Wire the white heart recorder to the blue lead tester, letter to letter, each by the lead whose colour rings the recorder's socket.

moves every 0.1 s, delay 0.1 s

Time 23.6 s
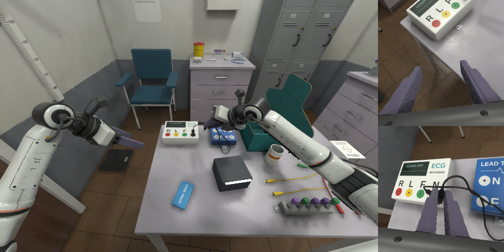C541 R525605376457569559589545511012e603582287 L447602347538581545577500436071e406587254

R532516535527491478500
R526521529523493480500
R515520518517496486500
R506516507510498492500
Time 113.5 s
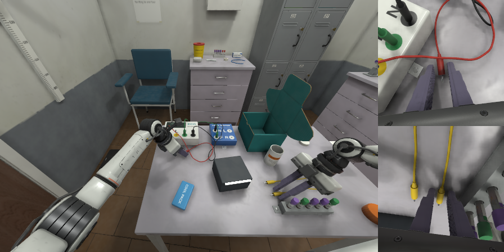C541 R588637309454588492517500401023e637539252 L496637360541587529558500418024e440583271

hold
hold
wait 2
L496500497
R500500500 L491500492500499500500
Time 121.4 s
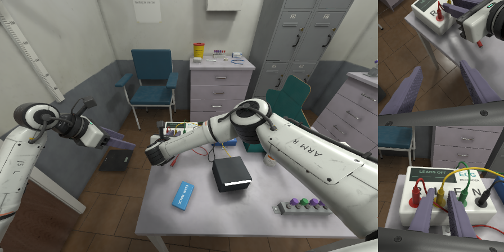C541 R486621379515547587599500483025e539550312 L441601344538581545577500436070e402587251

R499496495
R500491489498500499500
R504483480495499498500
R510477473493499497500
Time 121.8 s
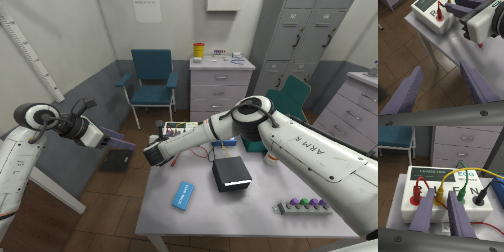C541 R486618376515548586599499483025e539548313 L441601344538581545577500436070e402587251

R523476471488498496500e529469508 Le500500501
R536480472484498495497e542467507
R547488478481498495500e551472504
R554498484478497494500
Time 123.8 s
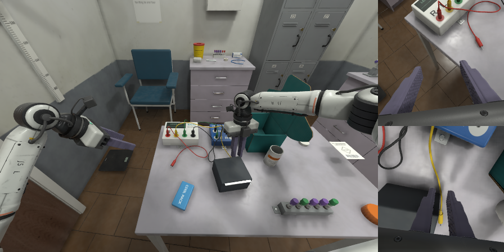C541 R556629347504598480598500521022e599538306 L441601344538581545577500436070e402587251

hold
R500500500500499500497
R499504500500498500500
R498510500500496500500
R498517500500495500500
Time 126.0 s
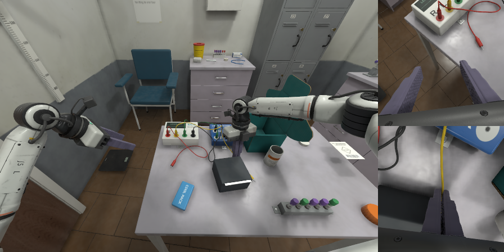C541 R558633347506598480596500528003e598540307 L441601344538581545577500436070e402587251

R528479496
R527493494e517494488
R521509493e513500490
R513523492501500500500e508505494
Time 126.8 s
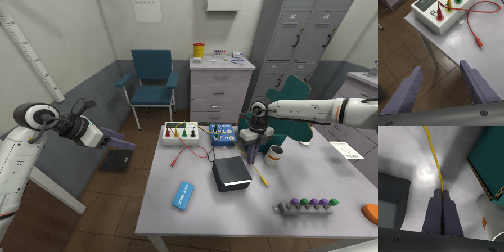C541 R572634343505598480596500528003e609539300 L441601344538581545577500436070e402587252

hold
hold
R500500500
hold
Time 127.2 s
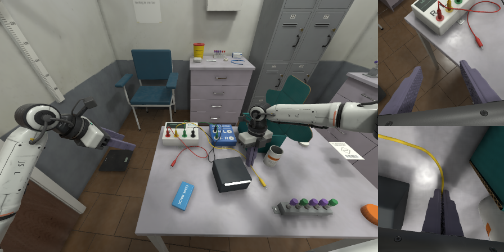C541 R572638343505598481596500528003e609541300 L441601344538581545577500436070e402587251

hold
hold
hold
hold
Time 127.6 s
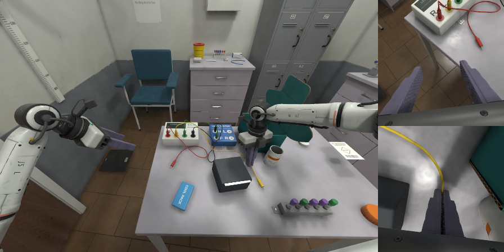C541 R572638343505598481596500528003e609541300 L441601344538581545577500436070e402587251

hold
hold
R500500500500500500523
hold
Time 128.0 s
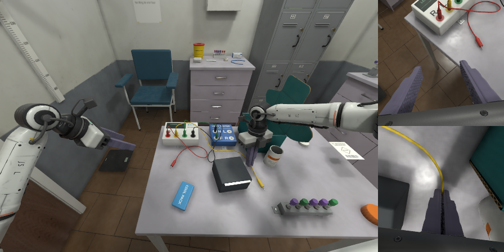C541 R572638343505598481596500528003e609541300 L441601344538581545577500436070e402587251

hold
hold
R500498500
R501492499498500500500
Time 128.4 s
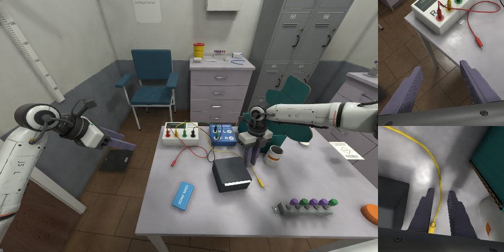C541 R572638343505598481596500528026e609541300 L441601344538581545577500436070e402587251

R503486495494500499500
R506482485490500498500
R508480475488500497500
R508482466488500496500
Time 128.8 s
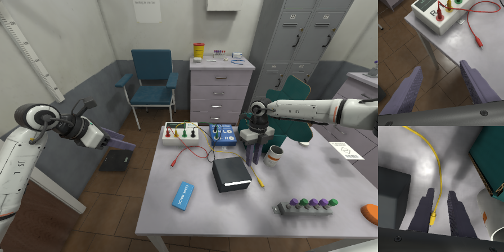C541 R573634341506597475596501528026e608540300 L441601344538581545577500436070e402587251

R506485463489500495500
R505491471491500497500
R503497483494500498500
R502500492
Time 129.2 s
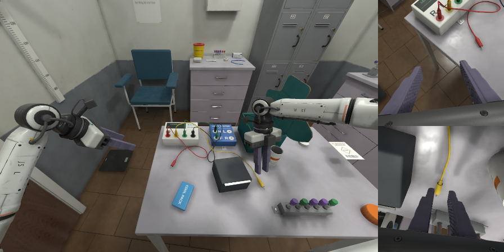C541 R576626325512590459596500528026e611538298 L441601344538581545577500436070e402587251

hold
R500500500
hold
R500502499500501500500
R500507496500504500500
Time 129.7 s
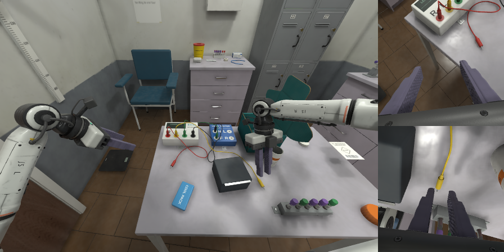C541 R577626323513589456596500528026e611538298 L441601344538581545577500436070e402587251

R500513494500506500500
R500522494500506500500
R500526495500505500500
R500521497
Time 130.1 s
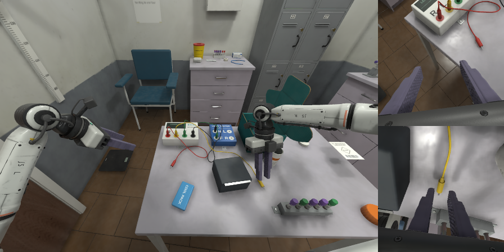C541 R577632321510589455598500520026e612541297 L441601344538581545577500436070e402587251

R500513499
hold
R500501500500500500475
hold
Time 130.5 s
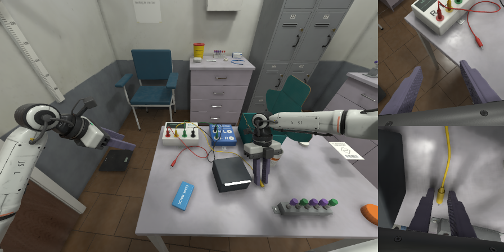C541 R577638320509589455598500518025e611543298 L441601344538581545577500436070e402587251

hold
hold
hold
hold
R502494501501501498500e500493501
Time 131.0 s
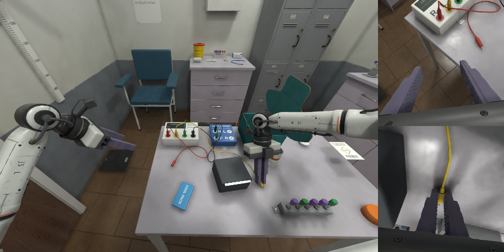C541 R576638320508589455598500518012e611543298 L441601344538581545577500436070e402587251

R501485504503502495500
R496471513508504489500
R491461522514506484500
R486462534520507481500
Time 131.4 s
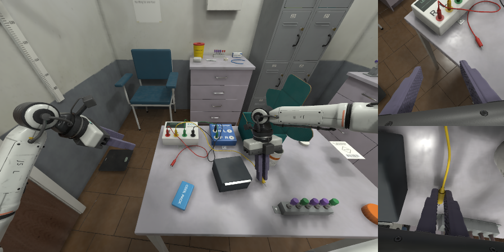C541 R576631323515591460599490514012e611538298 L441600344538581545577500436070e402586252

R482467544525508481500
R480474550529509483500
R481481552531508486500
R484489552532507490500
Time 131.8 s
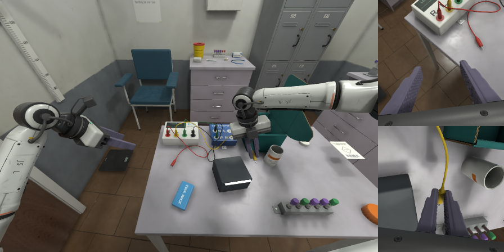C541 R569616341538592491592462493012e601530305 L441600344538581545577500436070e402586252

R488495551534506493500e478495510
R492498548535504497500
R494498547535501501500
R494497549535499504500
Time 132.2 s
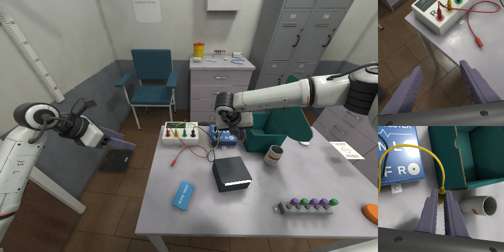C541 R563613364549581532585462464012e591528310 L441601344538581545577500436070e402587251

R492497551534498505500
R492505545530497505500
R494514534525496504500e490522505
R497518520517497503500
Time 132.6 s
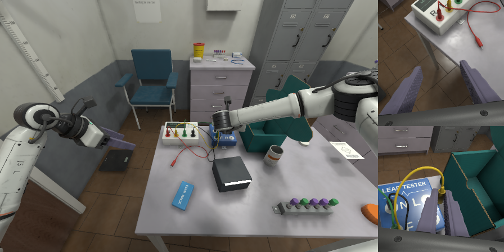C541 R559612385544558569588489453012e588534311 L441601344538581545577500436070e402587251

R498516508510498502500
R501510502
hold
hold
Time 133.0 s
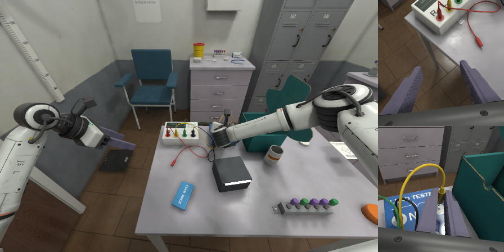C541 R558618391540546580589500455012e585541312 L441601344538581545577500436070e402587251

hold
hold
hold
R500503499
R501506499
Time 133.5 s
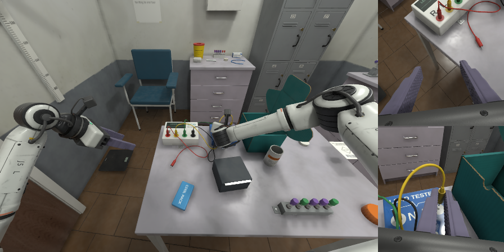C541 R559618391540546579589500455012e585541312 L441601344538581545577500436070e402587251

R501507500
R500507500
R499507500
R499506500
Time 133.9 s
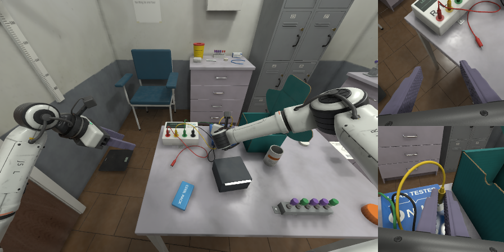C541 R559621391540546579589500455012e585543313 L441601344538581545577500436070e402587251

hold
R501503499
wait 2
R501506500
R501510500498500501500
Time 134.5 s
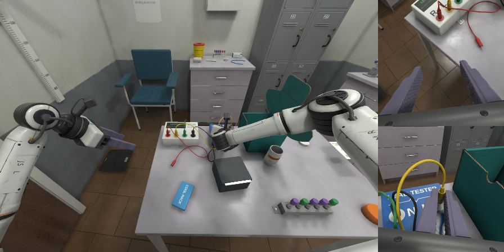C541 R559622391540545580589500455012e584544313 L441601344538581545577500436070e402587252

R501513500497500501500
R501515500497500501500
R501519499496500502500
R501522499495500502500
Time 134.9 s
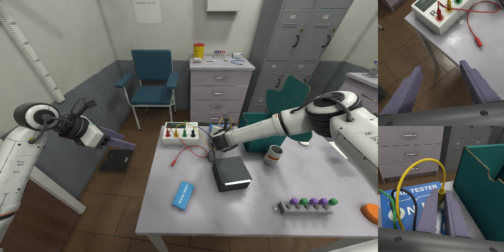C540 R559624392540546579589500455012e584545314 L441600344538581545577500436070e402587252

R501519499
hold
R501519499495499502500
hold
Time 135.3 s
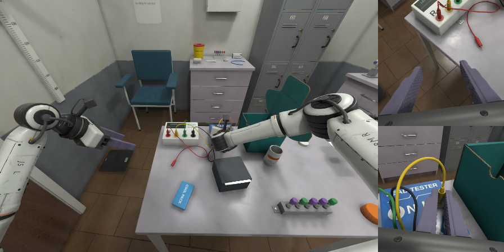C540 R559625392540546579589500454012e583546314 L441601344538581545577500436070e403587252

R501518499
R501511499497499501500
R501505499498499500500e501496500
R501502500499500500500
R501500500499500500512
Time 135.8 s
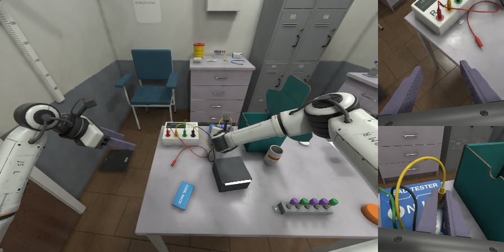C541 R559625391540546580589500455012e583545313 L441601344538581545577500436070e402587252

hold
hold
hold
hold
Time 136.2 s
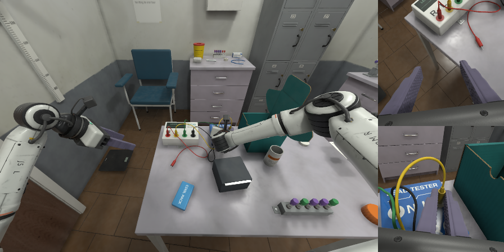C541 R559625391540546579589500455018e583545313 L441601344538581545577500436070e402587251

hold
hold
hold
R498496494500500501500
R495491486499500502500
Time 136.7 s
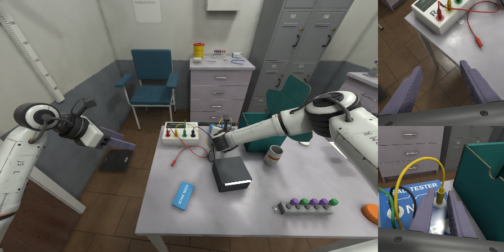C541 R559625391540546579589500455024e583545313 L441601344538581545577500436070e402587251

R489482475497500504500
R483475467494501507500
R475469465491501511500e514475495 Le500500501
R467467468488500515500e512472494
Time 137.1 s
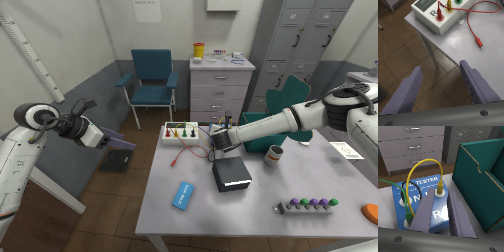C541 R553616379536555576589505454024e588539311 L441601344538581545577500436070e402587251

R459473476484500520500
R452482482480500524500
R448495480478500525500
R446507475477500524500e496501502
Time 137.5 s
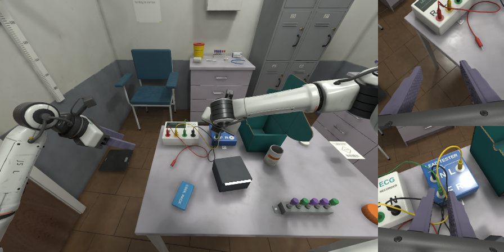C541 R537605369518577561586519452024e593530309 L441600344538581545577500436070e402586252

R448515472475500523500
R452517473474501522500
R456515477473501520500
R457512481471501517500
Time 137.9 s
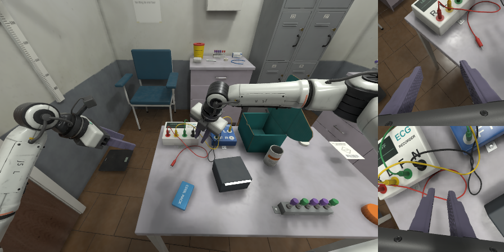C541 R514611358487595528576528442024e591533310 L441601344538581545577500436070e402587252

R457511482470502515500
R457513481470502513500
R463517485472502511500
R470521491476503509500
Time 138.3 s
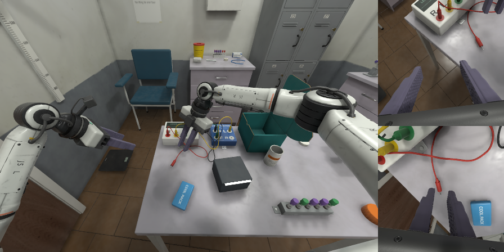C541 R495616350465593485570515430024e577544314 L441601344538581545577500436070e402587251

R481520496482503506500
R492517501490502503500
R498510503496502501500
R500504502
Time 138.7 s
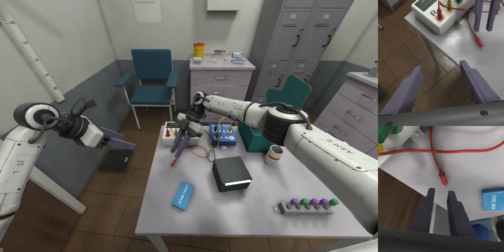C541 R485625347455581461566500425024e560555315 L441601344538581545577500436070e402587251

hold
hold
R501500501500500499500
hold
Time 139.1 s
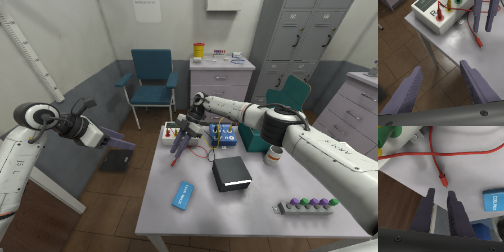C541 R485625348455581461566500425024e559555315 L441601344538581545577500436070e402587251

R498504498
R496510495
R495519494
R495526494
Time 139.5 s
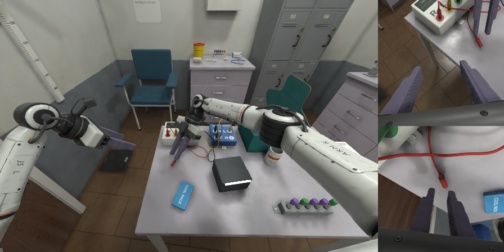C541 R485627347456581461566500425024e558556314 L441601344538581545577500436070e402587251

R497524496
R499517499
R500509500
R500503500
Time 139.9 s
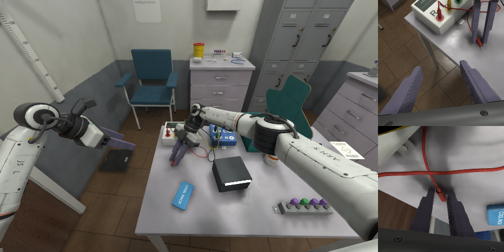C541 R483637345456581461566500425024e555561313 L441601344538581545577500436070e402587251

hold
R500502500500500500476
hold
hold
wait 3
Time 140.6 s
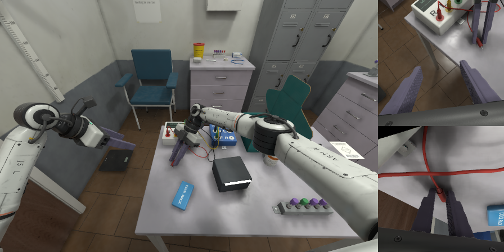C541 R483637345455581461566500425012e555561313 L441601344538581545577500436070e402587252

hold
hold
hold
R499495498
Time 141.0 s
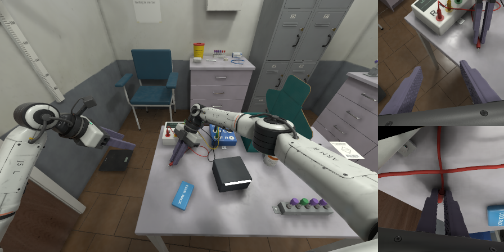C541 R483637345455581461566500425012e555561313 L441601344538581545577500436070e402587251

R498486496
R497470494501500500500
R499456493502500499500
R507448495505499498500
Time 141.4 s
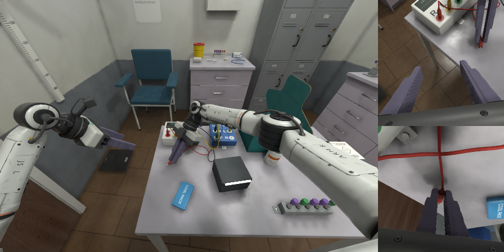C541 R482631343456581462566501425012e560558314 L441601344538581545577500436070e402587251

R516447498509497496500
R531454504515496493500
R543463511521495490500
R551474517525494487500
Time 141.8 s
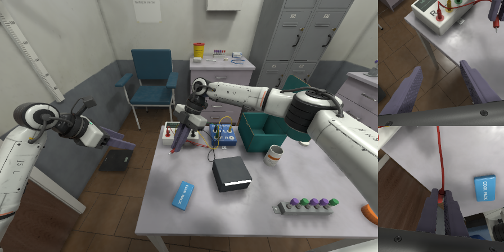C541 R490608343463589474568508427012e575543315 L441601344538581545577500436070e402587251

R555484521527493484500
R556490524527492483500e530475487
R556494525527492483500
R556498527526493482500
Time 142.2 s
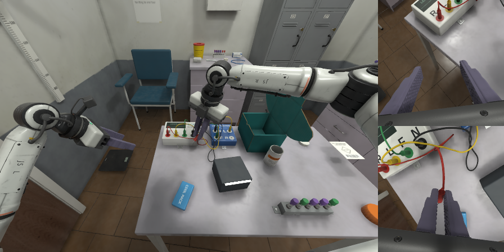C541 R510600351481598506577518438012e590530310 L441601344538581545577500436070e402587251

R555500528526494481500
R554502529526494480500
R553505530525494479500e516503491
R549511530524495479500e510507495
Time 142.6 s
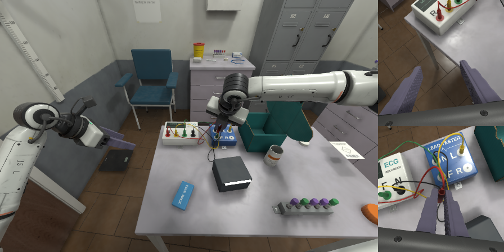C541 R538600364508587549589516457012e601528304 L441600344538581545577500436070e402587251

R541518528522496481500e503514500
R528528521516497486500
R516535514510499492500
R507530508505500496500
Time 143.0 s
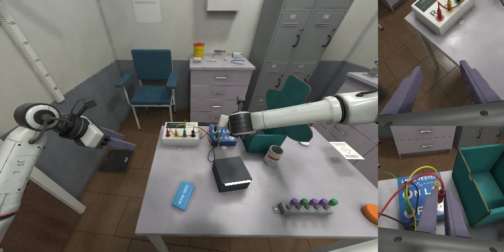C541 R555606375524565572594503465012e603534304 L441601344538581545577500436070e402587251

R502519504
R501509501
hold
hold
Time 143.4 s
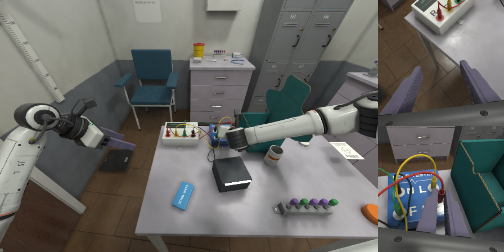C541 R558618378527559576594500466012e601539305 L441601344538581545577500436070e402587251

hold
R500503500
R500507499501500499500
R500507499
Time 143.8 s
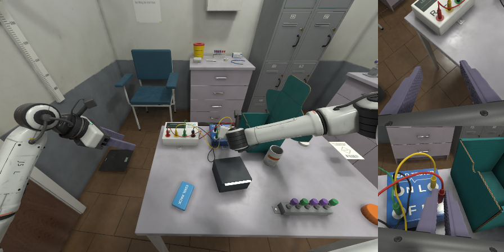C541 R559619378528559576594500466012e601540305 L441601344538581545577500436070e402587251

R500506500
R500507500
R499507500e497500502
hold
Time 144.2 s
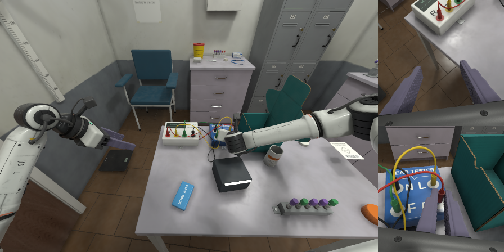C541 R558622378528558577594500466012e600542306 L441601344538581545577500436070e402587251

hold
hold
R501506500
R501510500498500501500
R501513500497500501500
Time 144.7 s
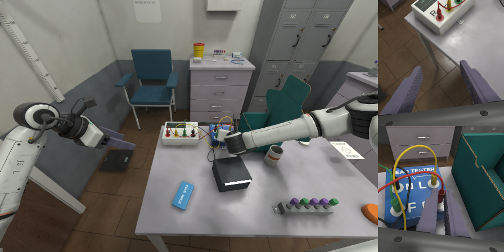C541 R558622378528557577594500466012e599541307 L441600344538581545577500436070e402587252

R501515499496500501500
R501519499
R501522498495499501500
R501522497
